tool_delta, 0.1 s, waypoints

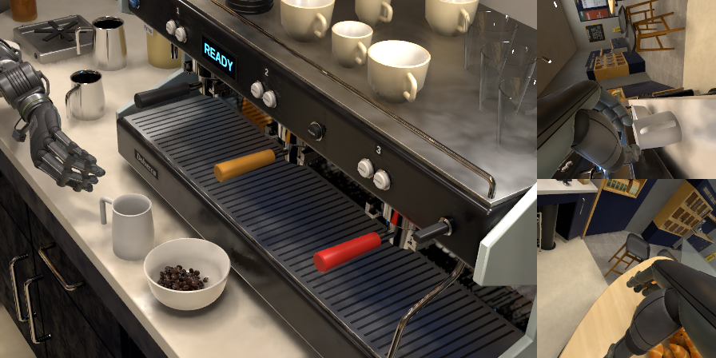R -1025 652 858, 0 100 0, 65 0 -76, 114, tips 18 -13 147, 25 124 148, 5 125 149, -15 125 145, -33 123 122. L -299 931 1409, 86 46 -22, 20 10 98, 32, tips 18 -31 148, 25 -81 149, 5 -81 149, -15 -81 145, -33 -84 130. Camera 1041, 2 55 84, 100 -4 0

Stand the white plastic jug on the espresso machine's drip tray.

R500500500500500500500 L528515489517493514501t500501500i500500500m500500500r500500500l500499500
